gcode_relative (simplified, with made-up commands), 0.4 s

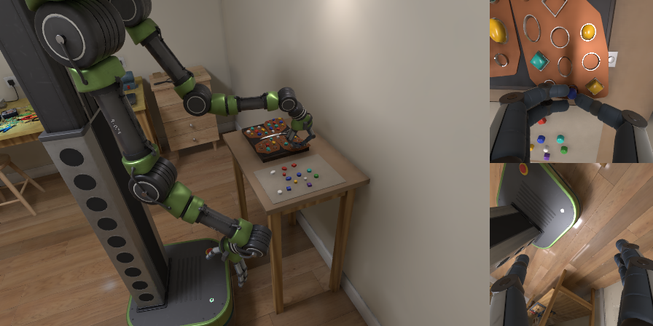R 257 -248 631, -29 8 -95, 73 -63 -28, 126, tips 0 -75 146, 12 74 147, -12 74 147. L 635 167 815, -7 0 -100, 99 10 -7, 6, tips 0 13 129, 12 -11 131, -12 -10 130. Base. Camera 329 -868 1505, 5 81 -58, 99 -12 -9

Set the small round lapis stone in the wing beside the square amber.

T2 G91 G1 X-0.6 Y0.1 Z-4.6 A0.0 B0.0 C0.0 S4.0
T2 M100 (index) 0.0 -1.4 0.3
